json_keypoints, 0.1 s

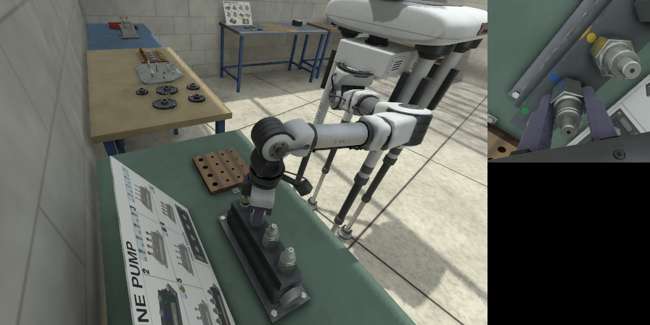R 802 193 140, 0 0 -100, 68 73 0, 32. Base. Camera 1063 439 596, -49 -60 -64, -81 58 8
{"arm": {"points": [801.7, 192.9, 259.9, 783.8, 174.3, 139.9, 819.2, 212.1, 139.9]}, "base": [0.0, 0.0, 0.000]}

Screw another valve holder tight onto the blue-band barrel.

{"arm": {"points": [801.6, 192.8, 258.1, 783.1, 185.8, 138.1, 820.0, 200.6, 138.1]}}
